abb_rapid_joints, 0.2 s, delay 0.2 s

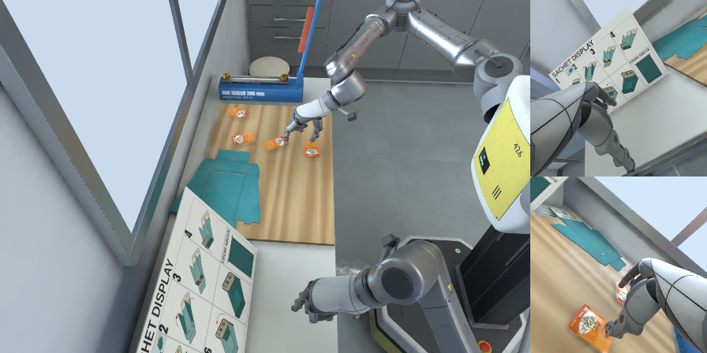R joints 69 77 -71 119 -134 52 -114, 606 -237 59, 21 4 -98, 96 18 21, 48, tips 11 7 134, 16 95 135, 7 47 81, -11 44 71. L joints 28 63 -4 135 58 -101 48, 546 365 161, 0 0 -100, -100 0 0, 73, tips 9 10 133, 17 -112 134, 7 -47 80, -11 -43 72. Torso joints 583. Base. Camera 623 670 932, 7 -64 -76, -100 -8 -3
T_ROB_R: MoveAbsJ [69.2,76.8,-71.1,119.1,-133.8,52.2,-114.4], vmax, fine, tool0;
T_ROB_R: g_MoveTo 47.7;
T_ROB_R: Set_thumb [11.5,7.0,133.7];
T_ROB_R: Set_index [16.3,94.8,135.4];
T_ROB_R: Set_middle [6.7,47.0,80.6];
T_ROB_R: Set_ring [-11.0,44.0,70.8];
T_ROB_L: MoveAbsJ [27.6,62.5,-4.1,135.2,57.7,-100.8,48.4], vmax, fine, tool0;
T_ROB_L: g_MoveTo 73.5;
T_ROB_L: Set_thumb [8.7,10.1,133.0];
T_ROB_L: Set_index [16.6,-112.1,134.3];
T_ROB_L: Set_middle [6.6,-47.1,80.2];
T_ROB_L: Set_ring [-11.0,-43.4,71.7];
Set_torso [583.4];
Set_base [0.0,0.0,0.0];

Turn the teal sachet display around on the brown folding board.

T_ROB_R: MoveAbsJ [71.3,72.6,-71.2,110.8,-127.7,52.8,-116.7], vmax, fine, tool0;
T_ROB_R: g_MoveTo 47.8;
T_ROB_R: Set_thumb [11.1,6.6,133.6];
T_ROB_R: Set_index [15.6,94.6,135.3];
T_ROB_R: Set_middle [6.0,47.0,80.2];
T_ROB_L: MoveAbsJ [34.0,58.6,-13.5,133.7,52.2,-99.2,47.7], vmax, fine, tool0;
T_ROB_L: g_MoveTo 63.1;
T_ROB_L: Set_thumb [9.7,1.1,134.0];
T_ROB_L: Set_index [15.6,-105.1,135.3];
T_ROB_L: Set_middle [6.7,-46.6,80.2];
T_ROB_L: Set_ring [-10.7,-43.3,72.3];
Set_base [-0.1,0.0,0.0];
